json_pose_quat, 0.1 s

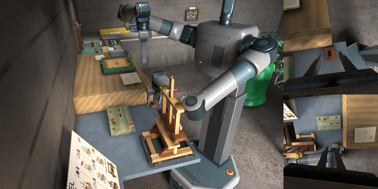R 464 -202 392, 0 0 -100, -55 -84 0, 21. L 348 -258 37, -13 -35 -93, -94 35 0, 70. Base. Camera 1054 622 759, -49 -71 -50, -81 58 -3
{"right": {"position": [0.464, -0.202, 0.392], "rotation": [0.002, -0.958, 0.286, 0.003], "gripper": 0.021}, "left": {"position": [0.348, -0.258, 0.037], "rotation": [0.156, 0.558, -0.808, 0.106], "gripper": 0.070}, "base": [0.000, 0.000, 0.000]}

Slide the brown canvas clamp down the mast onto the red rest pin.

{"right": {"position": [0.504, -0.207, 0.338], "rotation": [0.000, -0.964, 0.267, 0.001], "gripper": 0.038}, "left": {"position": [0.344, -0.265, 0.022], "rotation": [0.156, 0.557, -0.809, 0.106]}}
